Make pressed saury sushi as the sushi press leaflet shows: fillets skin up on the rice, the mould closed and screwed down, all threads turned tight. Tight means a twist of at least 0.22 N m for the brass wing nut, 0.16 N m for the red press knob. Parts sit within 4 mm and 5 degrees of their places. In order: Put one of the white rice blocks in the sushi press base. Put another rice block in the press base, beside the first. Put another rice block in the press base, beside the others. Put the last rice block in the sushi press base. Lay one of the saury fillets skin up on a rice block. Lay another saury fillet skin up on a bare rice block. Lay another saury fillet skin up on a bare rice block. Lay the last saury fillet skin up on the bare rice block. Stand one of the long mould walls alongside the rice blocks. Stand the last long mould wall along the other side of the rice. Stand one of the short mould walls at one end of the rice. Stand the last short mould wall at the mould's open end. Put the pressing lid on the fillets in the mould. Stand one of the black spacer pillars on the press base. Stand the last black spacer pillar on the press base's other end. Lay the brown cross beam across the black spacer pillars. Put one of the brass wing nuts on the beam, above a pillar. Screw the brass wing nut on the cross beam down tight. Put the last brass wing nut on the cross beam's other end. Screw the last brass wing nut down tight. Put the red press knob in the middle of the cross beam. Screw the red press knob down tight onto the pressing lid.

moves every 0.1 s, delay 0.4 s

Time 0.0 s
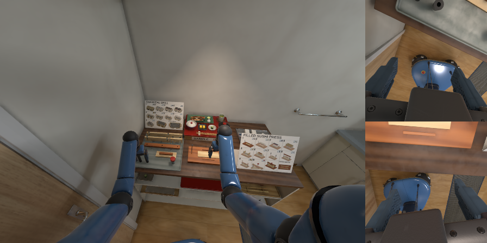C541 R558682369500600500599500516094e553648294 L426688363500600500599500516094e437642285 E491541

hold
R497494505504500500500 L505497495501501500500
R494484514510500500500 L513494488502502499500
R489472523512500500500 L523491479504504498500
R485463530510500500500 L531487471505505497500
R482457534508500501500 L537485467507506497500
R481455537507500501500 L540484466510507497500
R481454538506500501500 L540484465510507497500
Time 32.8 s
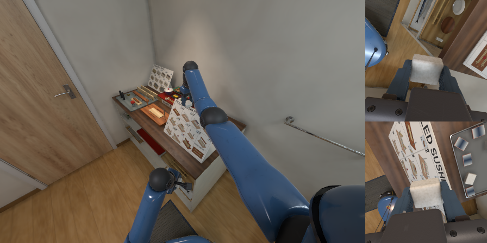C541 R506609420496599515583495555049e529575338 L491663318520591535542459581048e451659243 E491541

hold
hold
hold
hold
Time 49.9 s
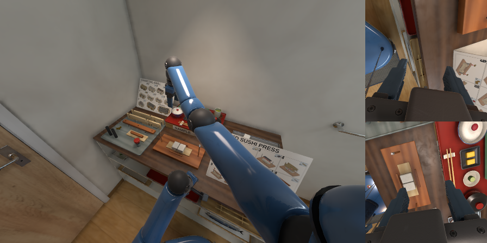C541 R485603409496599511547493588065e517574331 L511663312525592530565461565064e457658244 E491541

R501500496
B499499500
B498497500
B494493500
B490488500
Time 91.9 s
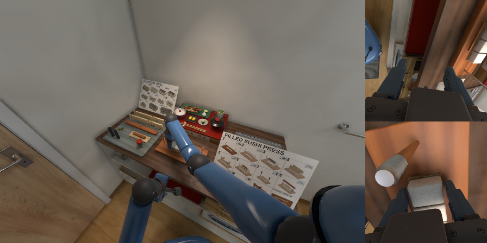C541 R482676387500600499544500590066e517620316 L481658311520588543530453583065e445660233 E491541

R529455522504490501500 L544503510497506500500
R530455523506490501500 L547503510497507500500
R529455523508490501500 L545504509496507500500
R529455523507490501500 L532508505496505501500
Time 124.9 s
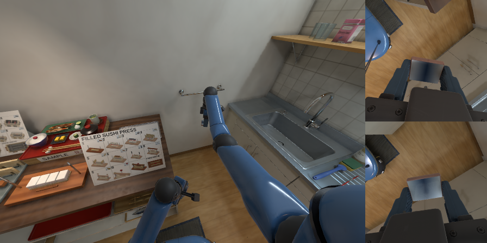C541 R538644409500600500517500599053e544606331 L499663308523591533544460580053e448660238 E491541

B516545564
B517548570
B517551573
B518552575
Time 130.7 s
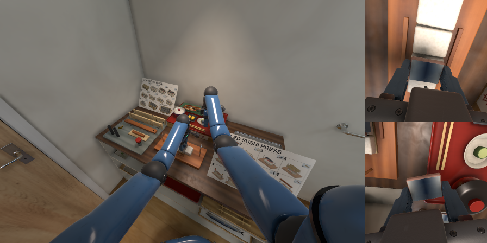C541 R539644407500600500517500599053e545607329 L500672379500600499545501589053e472616302 E491541

hold
hold
hold
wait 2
L499488495501500500500
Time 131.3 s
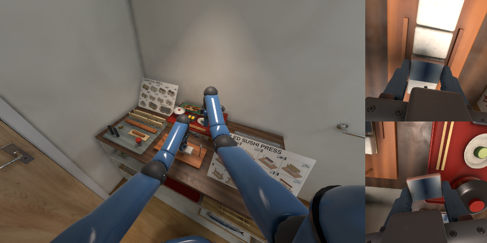C541 R539644407500600500517500599053e545607329 L500672379500600500545500589060e472616303 E491541

L498478491502501500500
L496482483504502499500
L495490475506504498500
R499499497 L494493470507505497500
R494502495502501500500 L492493465509505497500
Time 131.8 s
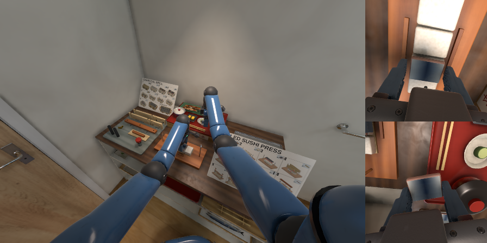C541 R539644407500600500517500599053e545607329 L500670378500600500545500589064e472617302 E491541

R487506492504502500500 L491493460511506497500
R479511489505504501500 L491493456512506496500
R469515484504506501500 L490492452514507496500
R461520478502507501500 L489492448514508496500
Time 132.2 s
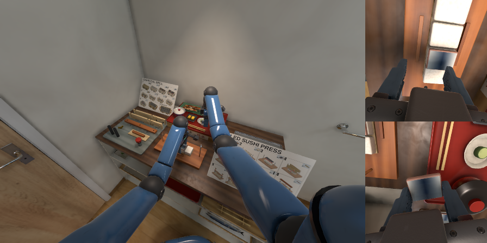C541 R539644407500600500517500599053e545607329 L498664369503600509549491587064e469631292 E491541

R456522475500507501500 L488491446511508497500
R455523475498507501500 L488492447509508498500
R455523475496508500500 L489493449507507499500
R456523476496508500500 L491496456504506499500
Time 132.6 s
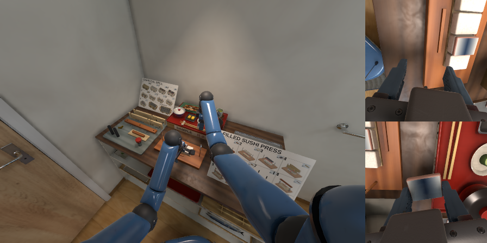C541 R530648403499600506523494597053e540617323 L494660351511596527556471578064e462648271 E491541

R459522477497507500500 L494503470501505500500
R464519479497507500500 L497508482500503501500
R472515484498505500500
R482509489500503500500 L500502498
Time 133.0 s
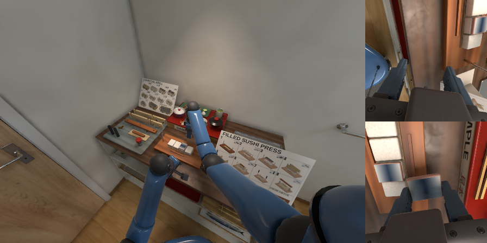C541 R510659392500600503534497594053e531625316 L489656328518590540563458566064e454658250 E491541

R493503495
R499500498
hold
hold
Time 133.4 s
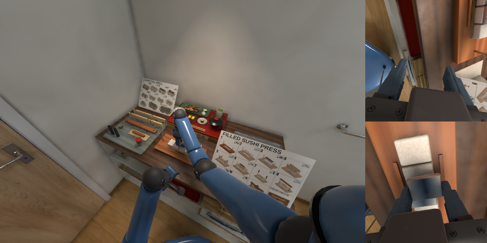C541 R494667384500600499543500590053e524627311 L487658319520589540566457562064e450659241 E491541

hold
hold
R500499498 L501500499
hold
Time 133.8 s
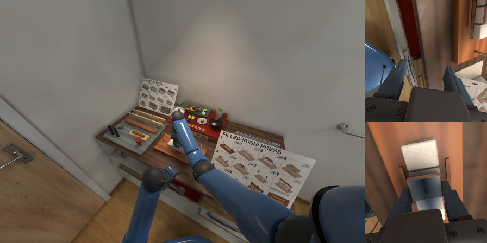C541 R492668383500600500544500590053e523628310 L487658319520589540566458562064e450659241 E491541

hold
R501500499
R501501500500501500500
R501502500
R500503500
R500507499
R500509498
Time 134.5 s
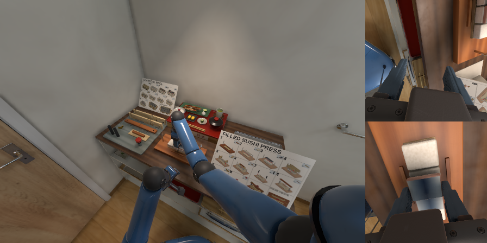C541 R492668383500600500545500590053e523628310 L487658319520589540566458562064e450659241 E491541

R501507498
hold
hold
hold
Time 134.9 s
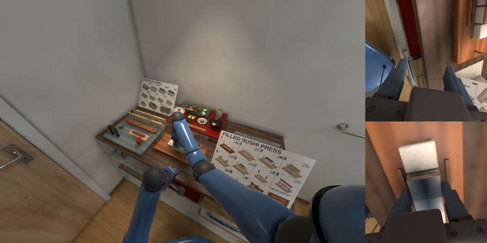C541 R492671383500600500545500589053e523628310 L487658319520589540566458562064e450659241 E491541

R500499498500500500511
hold
R500500499
hold
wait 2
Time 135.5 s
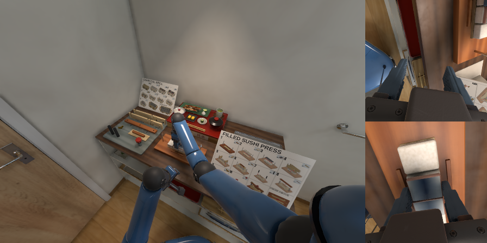C541 R492672383500600500545500589053e524629310 L487658319520589540566458562064e450659241 E491541

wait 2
R502487500500501500500
R507476504500503500500 L503501499500501500500
R519472514500510500500 L514502499500507502500
R531473523500516500500 L527503499499514505500
R539474529500520500500 L541504500500520506500
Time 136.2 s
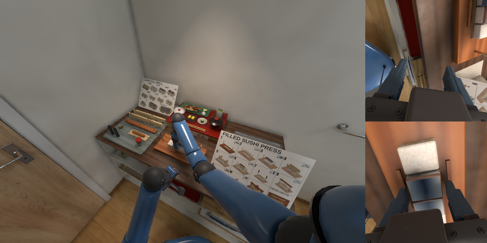C541 R492672383500600500545500589064e524628310 L487658319520589540566458562064e450659241 E491541

R542474532500522500500 L548506500500524507500
R542474532500522500500 L539510499499519506500
R541474531500522500500 L524512498498512504500
R539474530501521499500 L510508498499506502500
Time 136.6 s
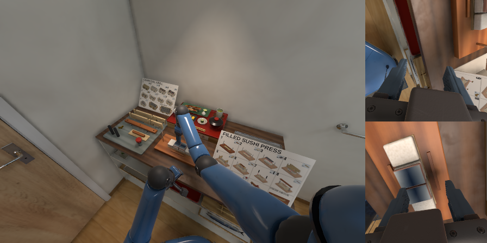C541 R500661390500600500557500582064e527623316 L493659319521590537574460555064e453659244 E491541

R535477527501519499500
R526488518500514500500
R517499510500509500500
R508503504501504500500
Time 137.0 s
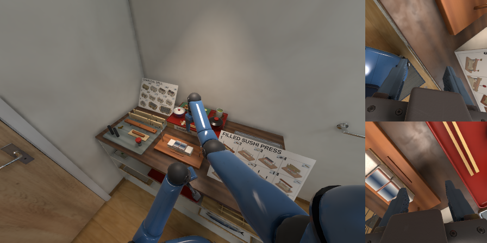C541 R518650404500600499582501558064e534608327 L509663319522593530589469532064e459657249 E491541

hold
hold
hold
R500499495
